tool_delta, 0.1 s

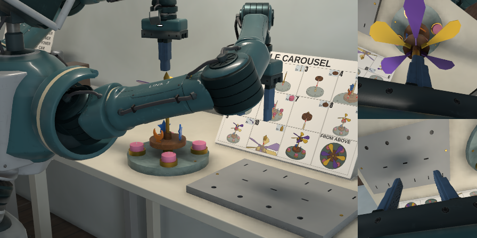R 163 320 1093, 0 100 0, -74 0 67, 60. L -39 253 1307, 0 100 0, -89 0 45, 0. Base. Camera 496, 0 29 96, 100 1 0

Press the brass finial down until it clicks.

R500500500 L500500506500500500501 B500500500
